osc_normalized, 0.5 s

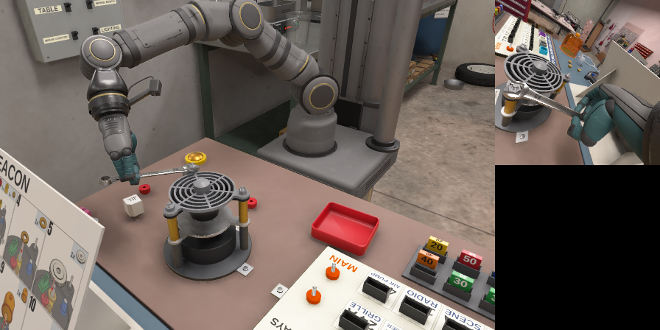R 582 -31 130, -8 17 -98, 68 73 7, 0, tips 12 28 90, 16 46 91, 5 27 69. Base. Camera 852 441 470, -65 -55 -52, -64 77 -2

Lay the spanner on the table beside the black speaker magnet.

[-0.011, -0.048, 0.000, -0.001, -0.001, -0.110, 0.99, 0.000, 0.000, 0.000, 0.000, 0.000, 0.000, 0.000, 0.000, 0.000, 0.000, 0.000, 0.000]
